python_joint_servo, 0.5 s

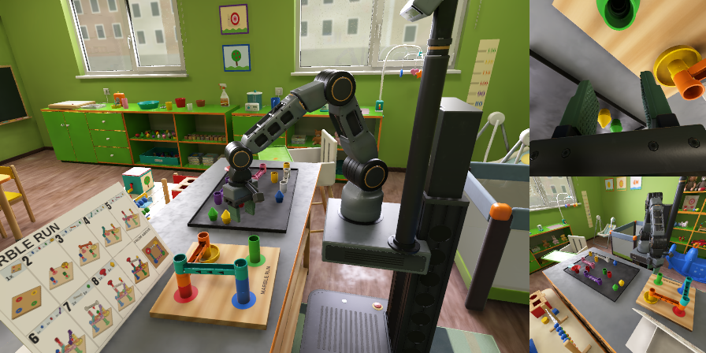R joints -32 19 106 1 54 -116, 423 233 155, 0 1 -100, 52 85 1, 48. Torso joints 444. Base. Camera 144 996 624, 24 -89 -40, -97 -24 -4
arm.servo_j([-0.567, 0.331, 1.857, 0.010, 0.951, -2.030])
arm.gripper.move(0.048)
torso.move(0.444)
base.move(0.000, 0.000, 0.000)

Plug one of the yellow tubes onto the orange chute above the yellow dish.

arm.servo_j([-0.293, 0.207, 2.072, 0.003, 0.861, -1.933])
